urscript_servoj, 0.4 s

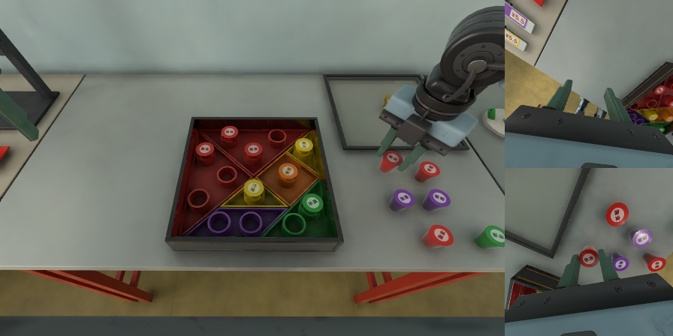R joints 128 55 -96 111 -87 87 -75, 488 -266 62, 0 1 -100, -75 -67 -1, 34. L joints 154 68 -105 117 -73 98 -107, 429 341 178, 0 -1 -100, 42 -91 0, 60. Torso joints 329. Base. Head 0 55. Camera 211 0 419, 58 0 -82, 0 -100 0
servoj([2.2388, 0.9541, -1.6767, 1.9412, -1.5187, 1.5220, -1.3160]) # right
rq_move(176) # right
servoj([2.6905, 1.1953, -1.8282, 2.0470, -1.2665, 1.7090, -1.8656]) # left
rq_move(116) # left
set_torso([0.329])
set_base([0.000, 0.000, 0.0000])
set_head([0.0016, 0.9575])

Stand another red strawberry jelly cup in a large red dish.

servoj([2.2840, 0.6703, -1.6364, 1.7598, -1.4474, 1.5690, -1.3519]) # right
rq_move(180) # right
servoj([2.6887, 1.1960, -1.8295, 2.0475, -1.2679, 1.7071, -1.8661]) # left
set_torso([0.330])
set_base([0.000, 0.000, 0.0001])
set_head([-0.0005, 0.9563])
